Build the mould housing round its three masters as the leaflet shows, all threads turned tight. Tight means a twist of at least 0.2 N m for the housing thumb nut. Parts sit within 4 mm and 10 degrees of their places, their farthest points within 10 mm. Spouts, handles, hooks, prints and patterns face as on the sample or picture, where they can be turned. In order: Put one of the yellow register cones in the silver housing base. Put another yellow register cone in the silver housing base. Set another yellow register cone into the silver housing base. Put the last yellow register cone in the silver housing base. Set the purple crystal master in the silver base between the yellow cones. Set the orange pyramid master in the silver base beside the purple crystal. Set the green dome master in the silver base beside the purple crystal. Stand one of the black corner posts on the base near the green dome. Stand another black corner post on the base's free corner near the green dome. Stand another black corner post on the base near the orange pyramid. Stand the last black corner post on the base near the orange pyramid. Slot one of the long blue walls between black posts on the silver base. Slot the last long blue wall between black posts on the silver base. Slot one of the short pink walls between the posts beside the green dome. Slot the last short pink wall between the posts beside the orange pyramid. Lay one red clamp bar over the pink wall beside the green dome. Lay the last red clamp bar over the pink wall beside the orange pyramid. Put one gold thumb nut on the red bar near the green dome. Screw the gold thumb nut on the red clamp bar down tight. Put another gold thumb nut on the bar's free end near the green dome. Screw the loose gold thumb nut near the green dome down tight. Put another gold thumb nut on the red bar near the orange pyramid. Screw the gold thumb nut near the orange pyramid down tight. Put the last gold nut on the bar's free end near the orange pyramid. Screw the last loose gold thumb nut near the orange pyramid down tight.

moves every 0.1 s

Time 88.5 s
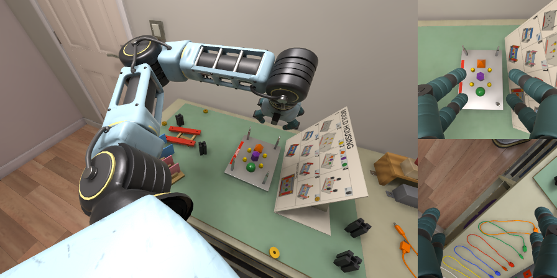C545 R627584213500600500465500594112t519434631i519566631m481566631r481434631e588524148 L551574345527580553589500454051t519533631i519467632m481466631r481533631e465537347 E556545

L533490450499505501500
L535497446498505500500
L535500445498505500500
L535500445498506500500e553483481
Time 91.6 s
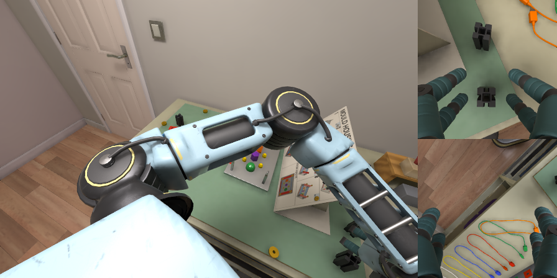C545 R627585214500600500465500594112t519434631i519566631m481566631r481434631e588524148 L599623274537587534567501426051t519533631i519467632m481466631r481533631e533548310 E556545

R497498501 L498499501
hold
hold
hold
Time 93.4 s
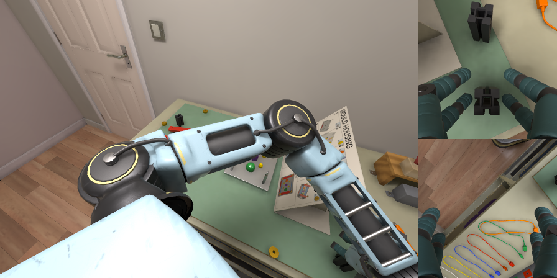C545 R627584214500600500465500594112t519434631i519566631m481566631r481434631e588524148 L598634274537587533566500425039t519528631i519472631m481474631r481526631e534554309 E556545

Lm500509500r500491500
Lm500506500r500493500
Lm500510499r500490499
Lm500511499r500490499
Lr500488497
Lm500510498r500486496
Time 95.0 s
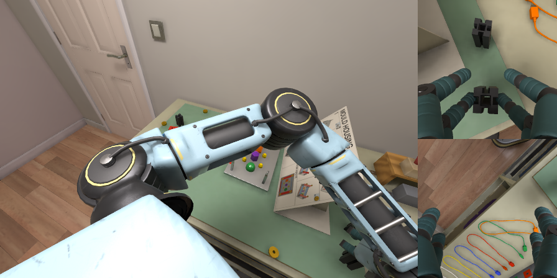C545 R627584214500600500465500594112t519434631i519566631m481566631r481434631e588524148 L598624274537587533566500425039t519528631i519472631m481478633r481519632e532548311 E556545

L499485500
hold
hold
hold
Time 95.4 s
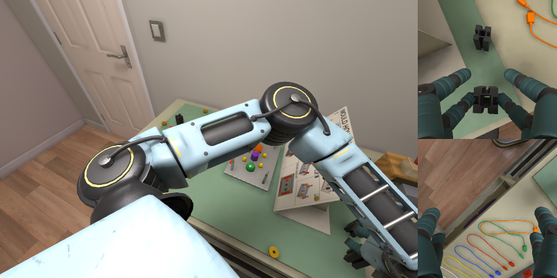C545 R627584214500600500465500594112t519434631i519566631m481566631r481434631e588524148 L598620274537587533566500425039t519528631i519472631m481478633r481519632e532547311 E556545

L497485501500505499500
L495470502500509499500
R498499500 L488455504500514500500
L481448505500517500500
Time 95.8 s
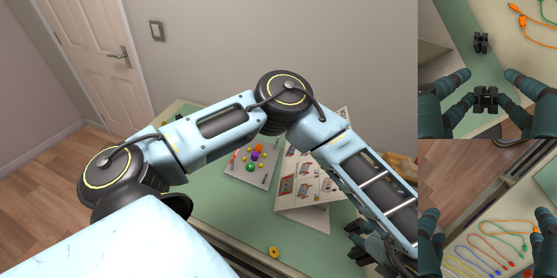C545 R627584214500600500465500594112t519434631i519566631m481566631r481434631e587524148 L597612274541587529559500419039t519528631i519472631m481478633r481519632e529542315 E556545

L473447509500519500500
L466450513500520500500
L459457519500519501500
L455463524500519501500
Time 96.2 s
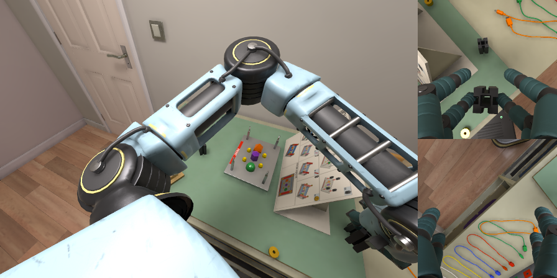C545 R627584214500600500465500594112t519434631i519566631m481566631r481434631e588524148 L587594278547586519538500407039t519528631i519472631m481478633r481519632e516532328 E556545

L454471531500519501500e440492541
L455478536500519501500e434500539
L457486542500519501500e428510536
L461492546500519501500e425519531
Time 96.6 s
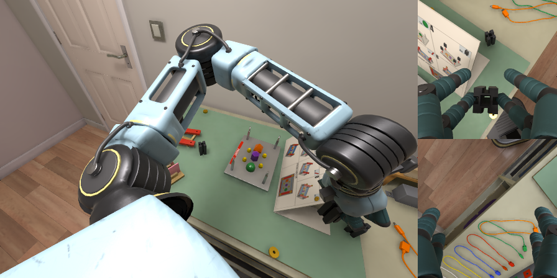C545 R627584214500600500465500594112t519434631i519566631m481566631r481434631e588524148 L571585289550586507515500401039t519528631i519472631m481478633r481519632e493532342 E556545

L466498550500519500500e425525523
L470503553501518500500e428528515
L476509555501518501500e437529508
L481514555501518501500e447526502
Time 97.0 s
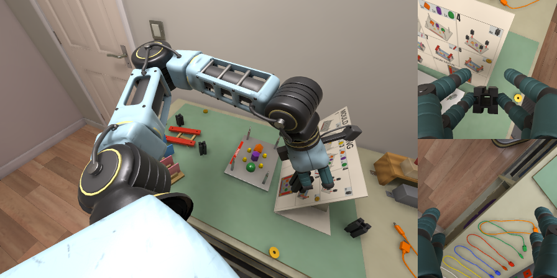C545 R627584214500600500465500594112t519434631i519566631m481566631r481434631e588524147 L562585305551586497494500400039t519528631i519472631m481478633r481519632e467541348 E556545

L486520554500519501500
L490527552500519500500
L494536548501519500500
L497542540501518500500
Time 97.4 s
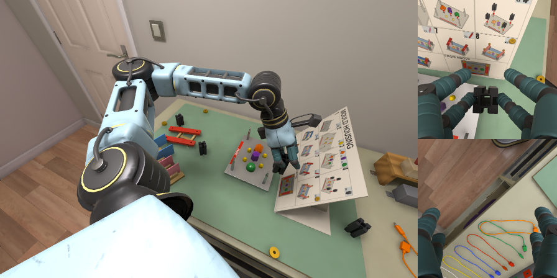C545 R627584214500600500465500594112t519434631i519566631m481566631r481434631e588524148 L557595326548586484469499405039t519528631i519472631m481478633r481519632e455549348 E556545

L499541527501516500500
L499534515501512500500
L499521505501507500500
L499508501501503500500
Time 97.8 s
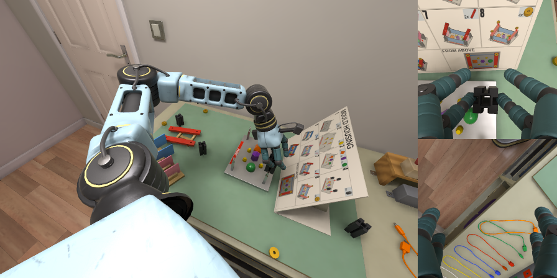C545 R627584214500600500465500594112t519434631i519566631m481566631r481434631e588524147 L557608333544587476454500411039t519528631i519472631m481478634r481519632e456552348 E556545

hold
hold
hold
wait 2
L500499498
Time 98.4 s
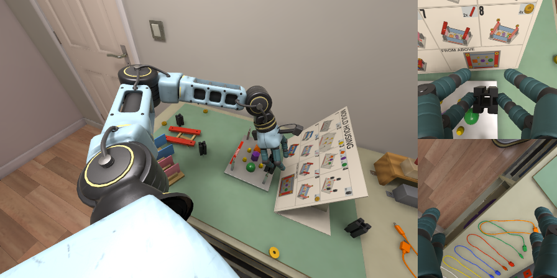C545 R627584214500600500465500594112t519434631i519566631m481566631r481434631e588524147 L557608333544587477453500412039t519528631i519472631m481478634r481519632e456552348 E556545

hold
hold
hold
hold
L498501498502499499500
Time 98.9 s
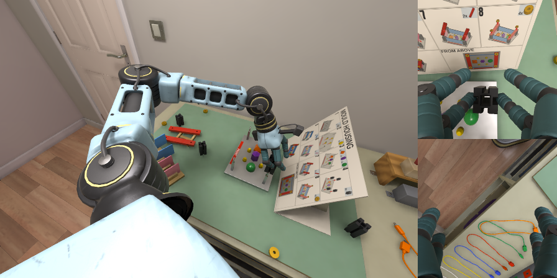C545 R627584214500600500465500594112t519434631i519566631m481566631r481434631e588524147 L557608333544587477453500412039t519528631i519472631m481478634r481519632e456552348 E556545

L498503497503497498500
L498505496503497498500
L498506497502498499500
L499508498
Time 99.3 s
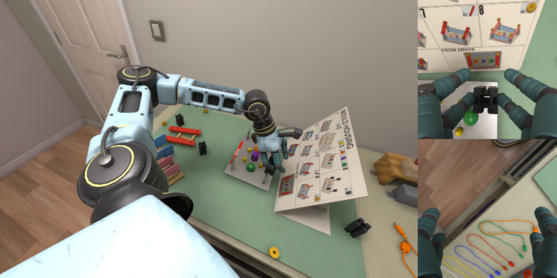C545 R627584214500600500465500594112t519434631i519566631m481566631r481434631e588524148 L557610332546586481456504410039t519528631i519472631m481478634r481519632e455553348 E556545

L499509499
L499510499
L499510500
L499510500
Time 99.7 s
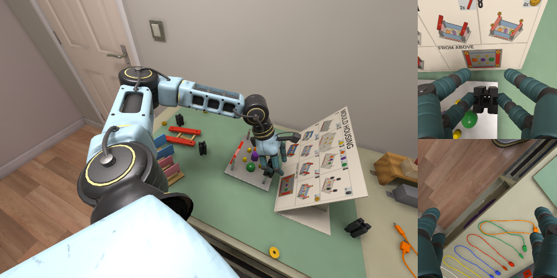C545 R627584214500600500465500594112t519434631i519566631m481566631r481434631e588524147 L557613332546587481456504410039t519528631i519472631m481478634r481519632e456553348 E556545

L499509500
L499510499
L499510499
L499513499
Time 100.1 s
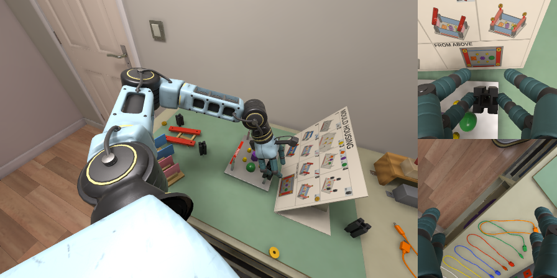C545 R627584214500600500465500594112t519434631i519566631m481566631r481434631e588524147 L557617332546587481456504410039t519528631i519472631m481478634r481519632e456554348 E556545

L499516500
L499519500e505501502
L499520499
L499518499
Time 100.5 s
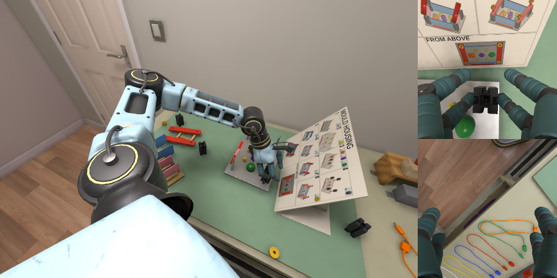C545 R627584214500600500465500594112t519434631i519566631m481566631r481434631e588524147 L557624332546587481456504410039t519528631i519472631m481478634r481519632e458555348 E556545

L499517499
L499513500
L499511499
L499507499
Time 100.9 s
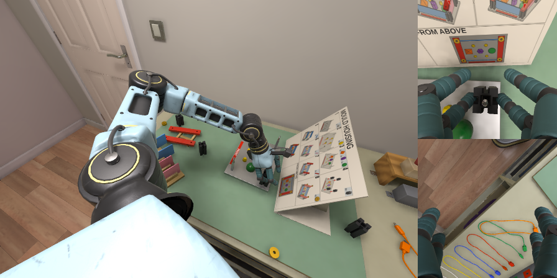C545 R627584214500600500465500594112t519434631i519566631m481566631r481434631e588524147 L557629332546587481456504410039t519528631i519472631m481478634r481519632e459556349 E556545

L499504500
hold
hold
L499500499
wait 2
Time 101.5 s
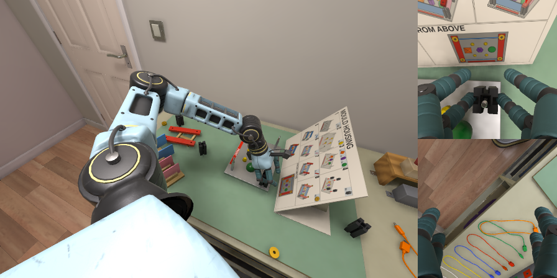C545 R627584214500600500465500594112t519434631i519566631m481566631r481434631e588524148 L557630332546587481456504410039t519528631i519472631m481478634r481519632e459557349 E556545

hold
hold
L499501500
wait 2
Lm500506499r500499500
Lm500501500r500501500
Lt500502500i500498500m500498500r500502500
Lt500505500i500495500m500495500r500503500
Lt500505500i500495500m500489498r500511499
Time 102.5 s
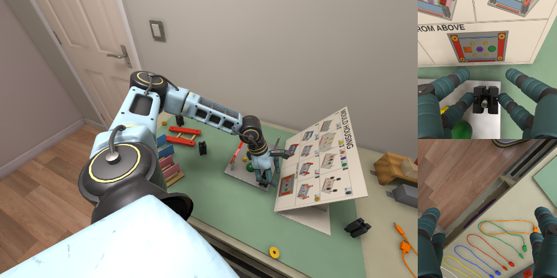C545 R627584214500600500465500594112t519434631i519566631m481566631r481434631e588524148 L557631332546587481456504410045t519531631i519470631m481474634r481522632e459557349 E556545

Lt500501500i500499500r500511499
Lm500495498r500507499
Li500501500m500500499
L499493500
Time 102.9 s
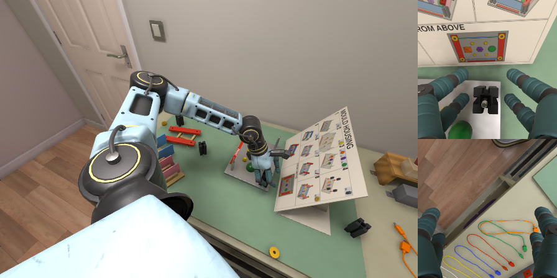C545 R627584214500600500465500594112t519434631i519566631m481566631r481434631e588524148 L556631332546587481456504410046t519531631i519469631m481468632r481531631e459557349 E556545

L498483500500498499500
L491474506500495499500
L478469514499491498500
L465470524498488497500
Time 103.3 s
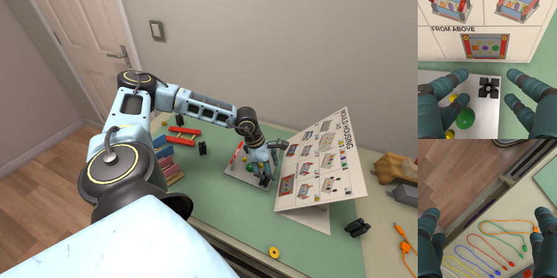C545 R627584214500600500465500594112t519434631i519566631m481566631r481434631e588524147 L552622335549586484463504407046t519531631i519469631m481469632r481531631e453555347 E556545

L457476529498486497500
L453483532498485497500
L452489534498485497500
L452492534498485497500e454507468
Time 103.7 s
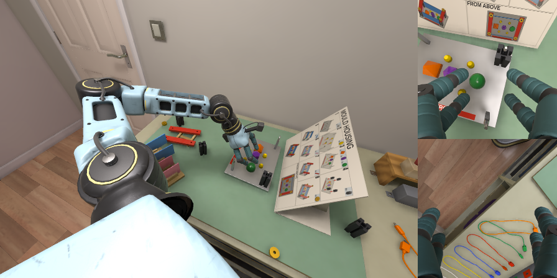C545 R627584214500600500465500594112t519434631i519566631m481566631r481434631e588524148 L536616347555583492480503402046t519531631i519469631m481469632r481531631e434556339 E556545

L452495534498485497500e460508468
L451497534499485497500e463509466
L451499534499485497500
L451502534499486497500
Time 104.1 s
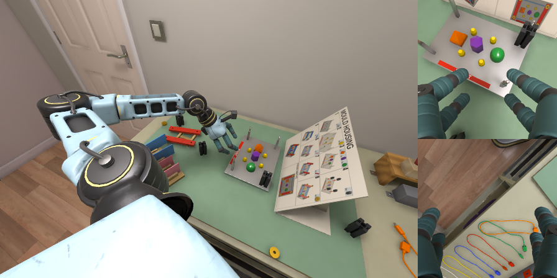C545 R627584214500600500465500594112t519434631i519566631m481566631r481434631e588524148 L521615358559581499496502400046t519531631i519469631m481469632r481531631e420559326 E556545

L452504534500486496500
L452507534500485496500e481507472
L452511533500485497500e485506476
L458514529500486497500e489508480
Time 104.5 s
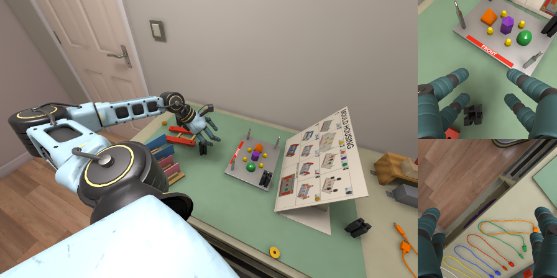C545 R627584214500600500465500594112t519434631i519566631m481566631r481434631e588524148 L502617372562578511516501401046t519531631i519469631m481469632r481531631e413561316 E556545

L469518521500489498500
L482516512500493499500
L491510505500496500500
hold
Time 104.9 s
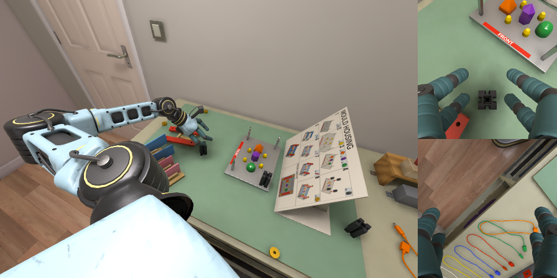C545 R627585214500600500465500594112t519434631i519566631m481566631r481434631e589524148 L496623377562577516525500403046t519531631i519469631m481469632r481531631e411563313 E556545

hold
hold
hold
hold
L501499499
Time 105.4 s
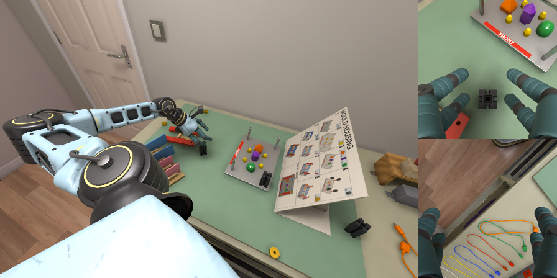C545 R627584214500600500465500594112t519434631i519566631m481566631r481434631e589524148 L496623377562577516525500403046t519531631i519469631m481469632r481531631e411563313 E556545

hold
hold
hold
L499506499m500501500r500499500
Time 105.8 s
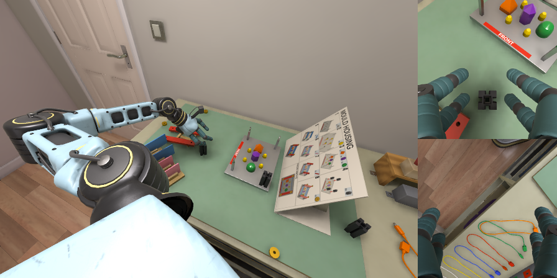C545 R627585214500600500465500594112t519434631i519566631m481566631r481434631e588524148 L496623377562577516525500403046t519531631i519469631m481469632r481531631e411563313 E556545

L499514498500501499500t500494499i500509498m500510498r500490498
L500520498t500497500i500503500m500503500r500497500
L500522499t500491498i500513497m500513497r500488497
L499519499t500501500i500498500m500498500r500502500
